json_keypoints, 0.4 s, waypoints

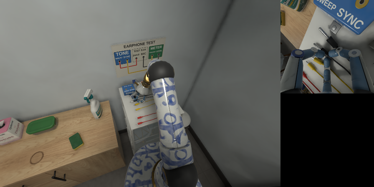R 563 83 7, -11 46 -88, 21 -86 -47, 12, tips 0 -15 131, 13 6 133, -12 6 134. Base. Head -9 48. Camera 17 138 693, 66 -10 -74, -16 -99 0
{"arm": {"points": [575.9, 28.0, 112.8, 559.3, 96.5, 14.4, 566.2, 68.7, -0.8], "thumb": [0.0, -15.5, 131.1], "index": [12.5, 5.7, 133.4], "middle": [-11.8, 6.3, 133.6]}, "base": [0.0, 0.0, 0.000], "head": [-0.156, 0.840]}

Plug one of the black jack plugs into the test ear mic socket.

{"arm": {"points": [575.8, 28.8, 107.9, 559.0, 96.8, 9.2, 565.6, 69.7, -5.5], "thumb": [0.0, -12.9, 132.1], "index": [12.8, 7.4, 132.8], "middle": [-11.2, 6.8, 133.0]}, "base": [-0.1, -0.1, 0.000], "head": [-0.159, 0.839]}
